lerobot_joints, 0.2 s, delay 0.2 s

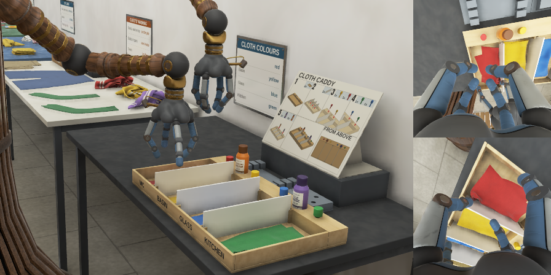R joints -69 54 92 105 -56 -99 -51, 602 -133 960, -4 -2 -100, 96 28 -4, 64, tips 0 -42 179, 110 0 179, 0 42 179, -140 0 161. L joints 17 101 -118 86 -76 63 41, 726 18 1081, 0 0 -100, 92 -39 0, 30, tips 0 25 179, 28 0 179, 0 -25 178, -28 0 179. Torso joints 502. Base. Camera 757 -1816 1521, -2 96 -29, 100 3 3
{"right_j1.pos": -68.6, "right_j2.pos": 53.7, "right_j3.pos": 91.6, "right_j4.pos": 105.3, "right_j5.pos": -56.5, "right_j6.pos": -98.7, "right_j7.pos": -51.2, "right_grip.pos": 33, "right_thumb_x.pos": 0.0, "right_thumb_y.pos": -41.9, "right_thumb_z.pos": 179.0, "right_index_x.pos": 109.6, "right_index_y.pos": -0.3, "right_index_z.pos": 178.8, "right_middle_x.pos": 0.2, "right_middle_y.pos": 41.8, "right_middle_z.pos": 178.8, "right_ring_x.pos": -139.8, "right_ring_y.pos": 0.0, "right_ring_z.pos": 160.6, "left_j1.pos": 16.7, "left_j2.pos": 100.8, "left_j3.pos": -118.2, "left_j4.pos": 86.2, "left_j5.pos": -76.2, "left_j6.pos": 62.8, "left_j7.pos": 40.5, "left_grip.pos": 15, "left_thumb_x.pos": 0.0, "left_thumb_y.pos": 24.6, "left_thumb_z.pos": 179.1, "left_index_x.pos": 27.8, "left_index_y.pos": 0.4, "left_index_z.pos": 178.8, "left_middle_x.pos": -0.1, "left_middle_y.pos": -24.6, "left_middle_z.pos": 178.5, "left_ring_x.pos": -27.8, "left_ring_y.pos": -0.3, "left_ring_z.pos": 178.9, "t1.pos": 501.5, "forward.pos": 0.0, "left.pos": 0.0, "turn_left.pos": 0.0}

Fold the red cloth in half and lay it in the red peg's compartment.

{"right_j1.pos": -67.6, "right_j2.pos": 51.0, "right_j3.pos": 90.2, "right_j4.pos": 102.5, "right_j5.pos": -53.9, "right_j6.pos": -99.1, "right_j7.pos": -59.8, "right_grip.pos": 33, "right_thumb_x.pos": 0.0, "right_thumb_y.pos": -41.9, "right_thumb_z.pos": 179.1, "right_index_x.pos": 109.2, "right_index_y.pos": -0.3, "right_index_z.pos": 179.0, "right_middle_x.pos": 0.2, "right_middle_y.pos": 42.2, "right_middle_z.pos": 178.9, "right_ring_x.pos": -139.8, "right_ring_y.pos": 0.0, "right_ring_z.pos": 161.0, "left_j1.pos": 16.7, "left_j2.pos": 100.9, "left_j3.pos": -118.2, "left_j4.pos": 86.2, "left_j5.pos": -76.2, "left_j6.pos": 62.8, "left_j7.pos": 40.5, "left_grip.pos": 15, "left_thumb_x.pos": 0.0, "left_thumb_y.pos": 24.7, "left_thumb_z.pos": 179.1, "left_index_x.pos": 28.2, "left_index_y.pos": 0.3, "left_index_z.pos": 178.6, "left_middle_x.pos": -0.3, "left_middle_y.pos": -23.9, "left_middle_z.pos": 178.7, "left_ring_x.pos": -27.5, "left_ring_y.pos": -0.3, "left_ring_z.pos": 178.8, "t1.pos": 501.5, "forward.pos": 0.0, "left.pos": 0.1, "turn_left.pos": 0.0}
